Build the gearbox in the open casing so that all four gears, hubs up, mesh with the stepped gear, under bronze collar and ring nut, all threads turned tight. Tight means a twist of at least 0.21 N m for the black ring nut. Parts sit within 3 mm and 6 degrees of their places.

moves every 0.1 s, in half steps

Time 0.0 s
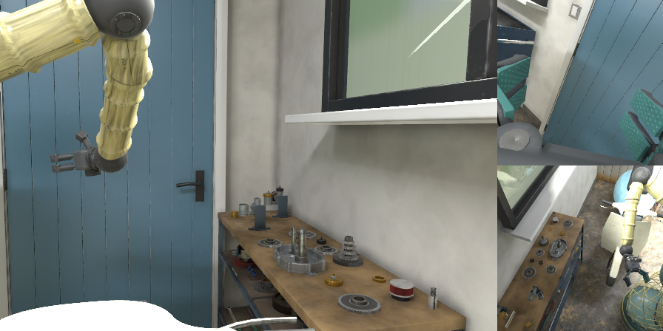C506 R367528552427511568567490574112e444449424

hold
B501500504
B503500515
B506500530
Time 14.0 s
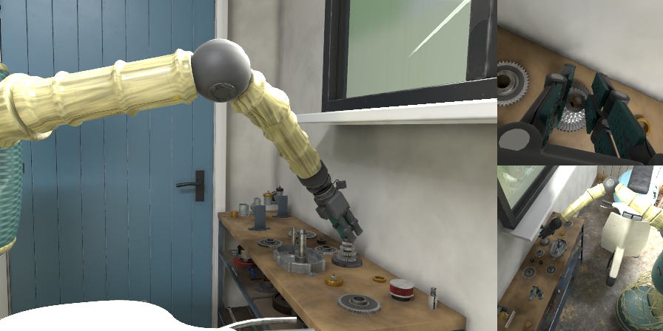C506 R578577541556578526541500409025e486475438

R498482499
R497464501
R493432507
R478408514500498500500
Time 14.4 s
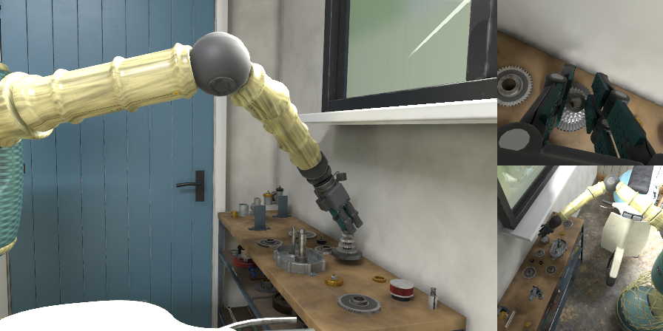C506 R578568542556579526542500409025e486472437

R457406529498496499500
R438422542500496500500
R427442554500494500500
R422456558500494500500
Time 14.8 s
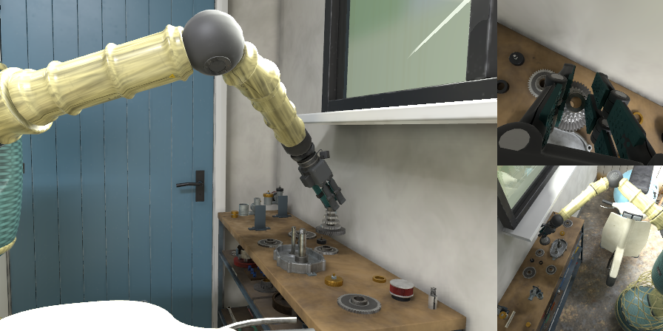C506 R565554551555579527545500411025e483463436

R420464557501494498500
R425468553501494498500
R443472538500496500500
R462480525
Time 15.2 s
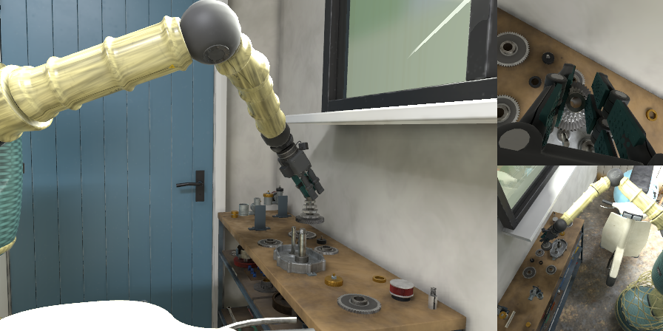C506 R551549561554579529548500412025e481457439

R479490513500498500500
hold
hold
hold
hold
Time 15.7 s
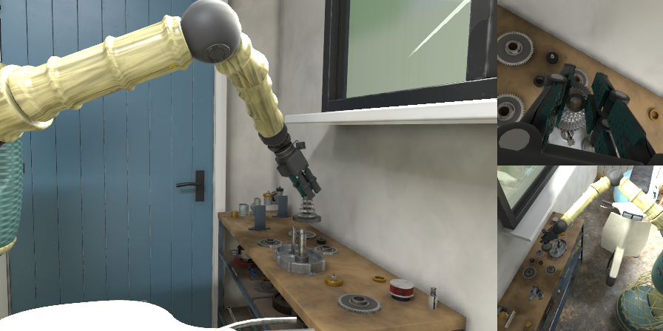C506 R550549562554579530549500413025e481457440

hold
R496492502
R494492501
hold
hold
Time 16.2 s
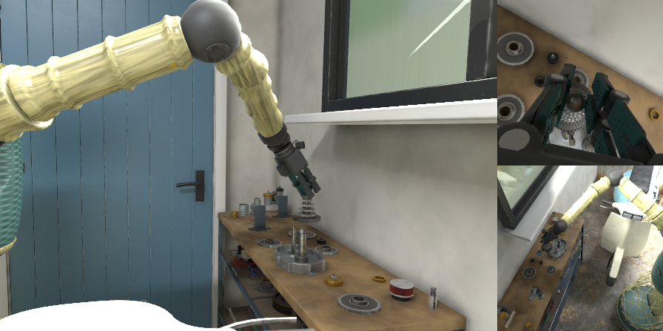C506 R549548562554579530549500413025e481456440

hold
R486494488
R472494474
R457492456
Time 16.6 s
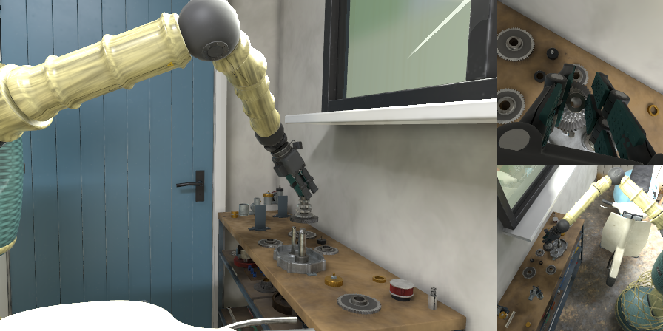C506 R547548559554578530549499413025e481456437

R449494446e492504434
R456502454e495510443
R471510471e496508466
R486516488e501508488
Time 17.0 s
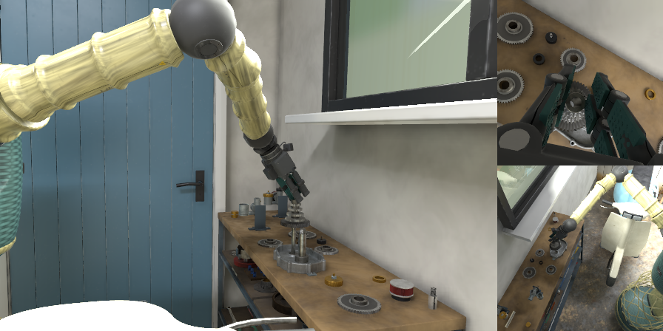C506 R539550549554578530549500413025e479457426

R491516499e503508499
R494506501e502504504
Re501500503
hold
hold
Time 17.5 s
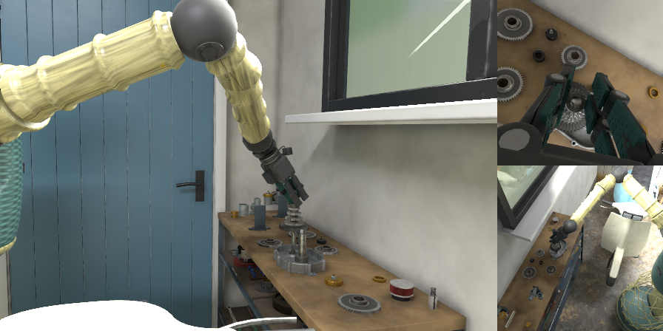C506 R538553549554579530548500413024e480458426

R497510501
R497528501
R498544499
R498550499
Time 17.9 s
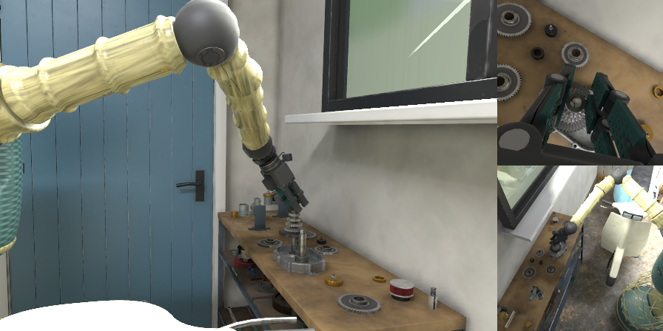C506 R538557550555578530548500413025e481461428

R497554498
R496548499
R496534499
R497518501
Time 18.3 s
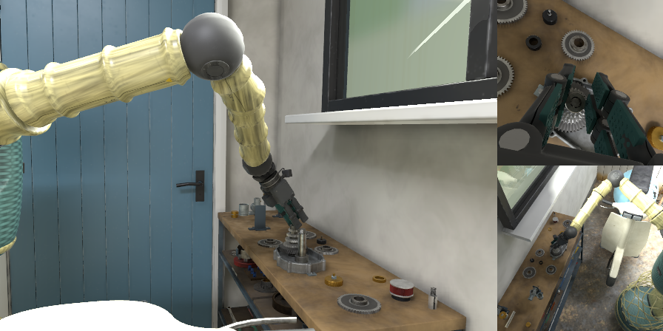C506 R539571550554578530549499413025e483466430

R497506501
R497502501500500500510
R497500501500500500509
hold
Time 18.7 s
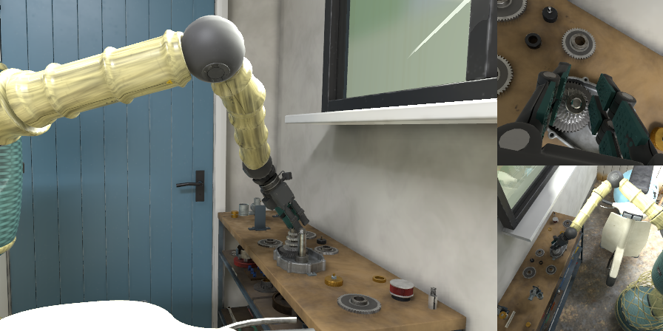C506 R538572550554578530549500413034e484467431

hold
hold
hold
hold
hold
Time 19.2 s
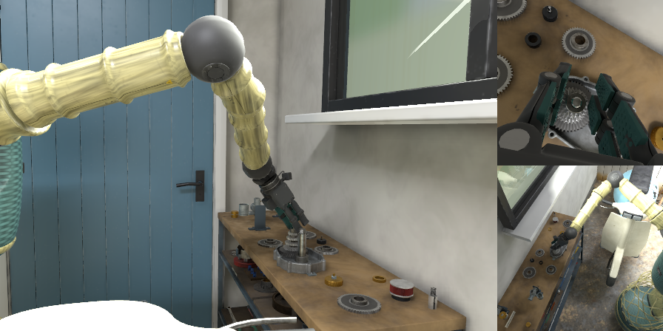C506 R538572550554579530549500413034e484467431

hold
R500500500
R500502500
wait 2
R500498500
hold
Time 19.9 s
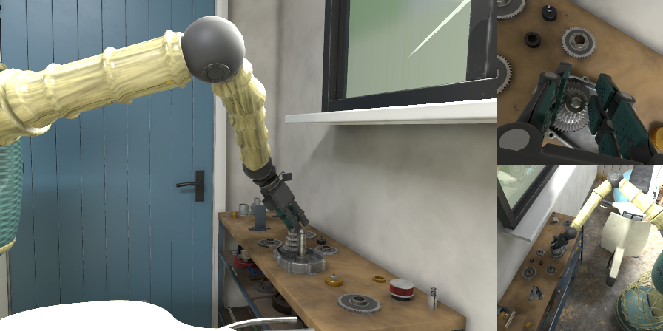C506 R539572549554579530549500413034e484467431

R500492500
R499478502
R507476507500500500518
R524488518
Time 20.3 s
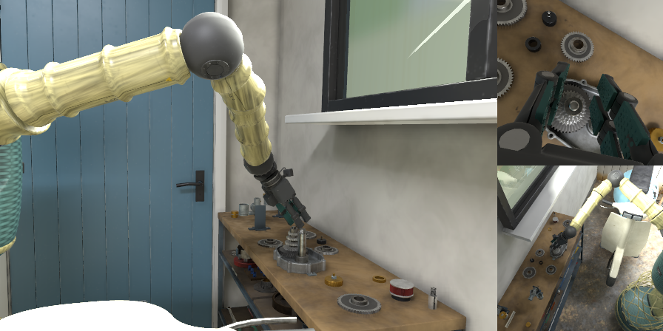C506 R540569550554579530549500413048e483466431

R547506534
R567522548
R577532554
R578536555501502498500
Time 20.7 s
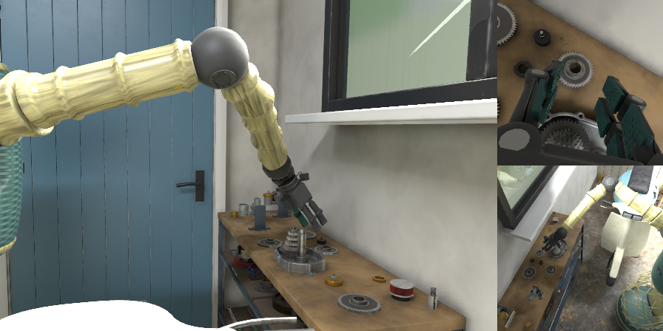C506 R553573559554579530549500413052e485468444

R573542552
R565552546
R548554532
R525548517
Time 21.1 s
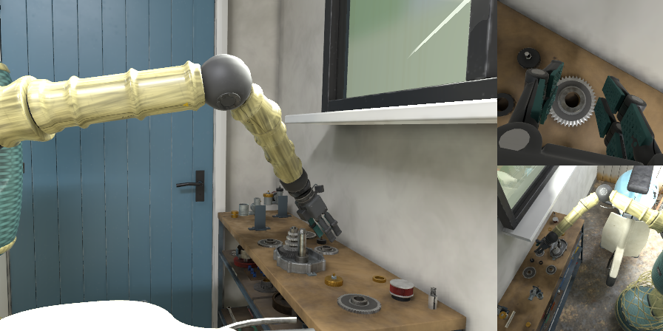C506 R568585569554579529548500412052e487478460

R507530504
R499512502
hold
hold
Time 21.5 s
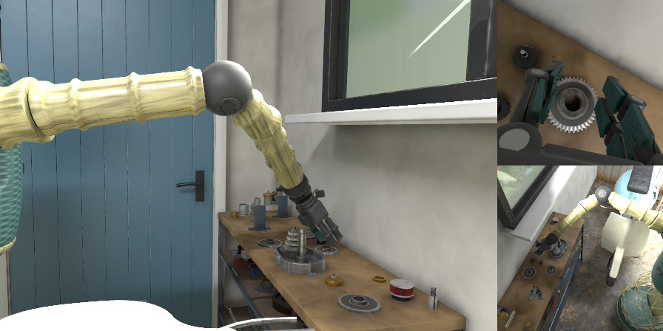C506 R568588570555578530548500412052e487481462

hold
R498506499
R498512499
R499516502
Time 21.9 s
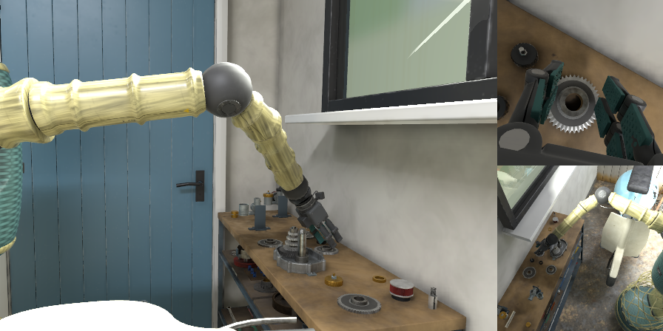C506 R568590569555578530548500412052e488482462

R501514503
R499508502
hold
hold
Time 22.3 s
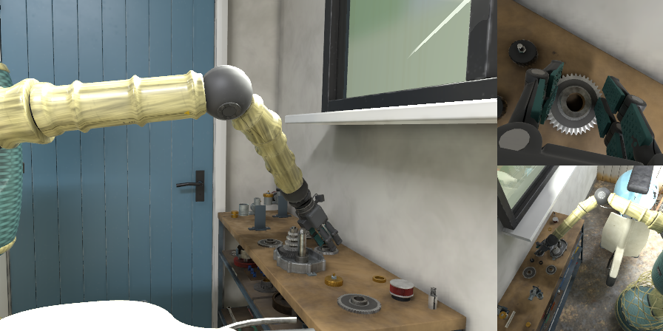C506 R568592570555578530548500412052e488483463

R500496500500500500475
R500498500
hold
hold
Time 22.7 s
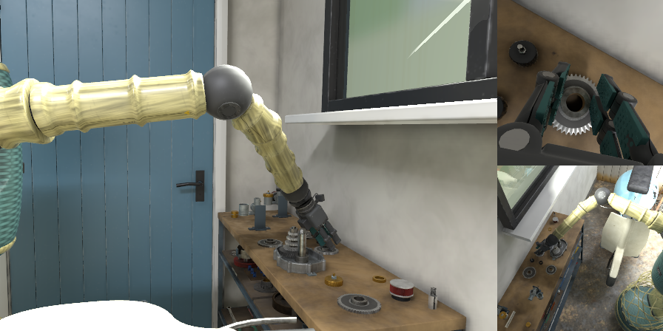C506 R568592570555578530548500412037e488483463

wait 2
R497482501
R498460499
R494428494500502500500
R484408484
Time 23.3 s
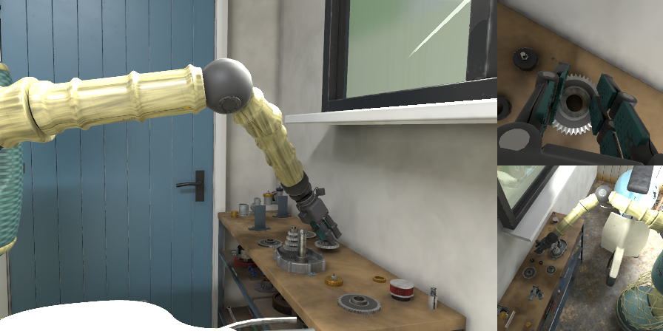C506 R568584569555578529547500412037e487478460

R475400469500502500500
R466408453500504500500
R456426436500506500500
R447442425500508500500
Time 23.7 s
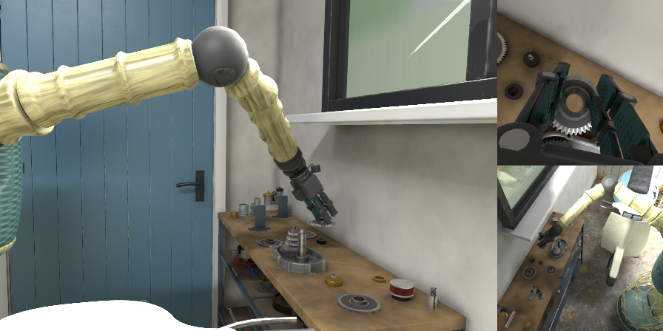C506 R561565559556578528545500411037e485466445

R441456416499510502500
R439466415499510502500
R441480416499508502500
R446492423500508500500e483506411
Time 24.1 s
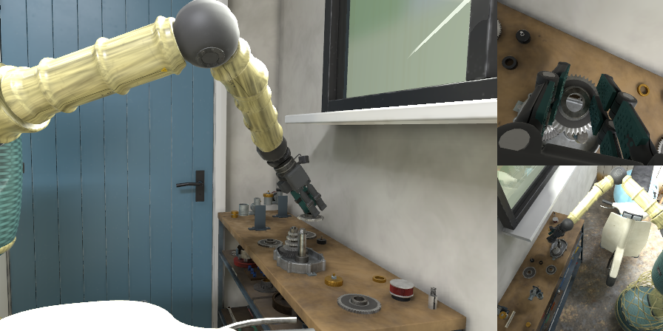C506 R549558541557578524539500408037e480461424

R460508444
R477520470
R490518491499502502500
hold
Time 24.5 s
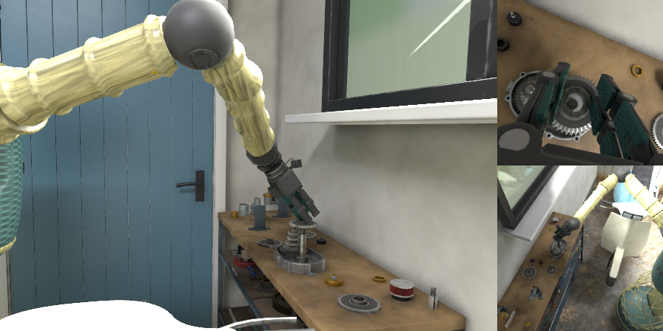C506 R543561533558578523536500407037e479463416

hold
hold
hold
hold
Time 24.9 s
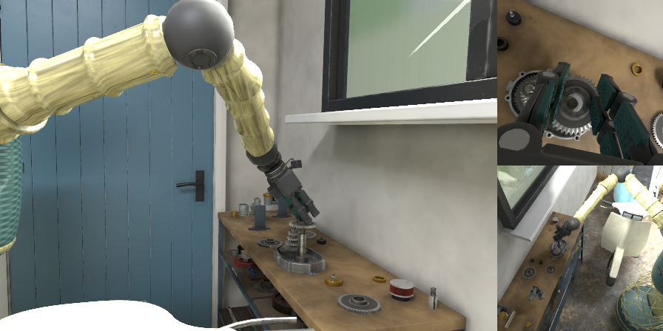C506 R543561533558578522536500407037e479463416

R497510501500502500500
R496522499500504500500
R497538501
R499548502
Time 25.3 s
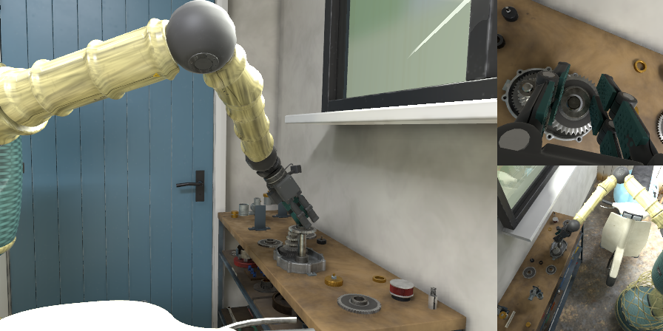C506 R543566533558578521534500406037e480465418

R497556501
R497554501
R497550501
R497544501
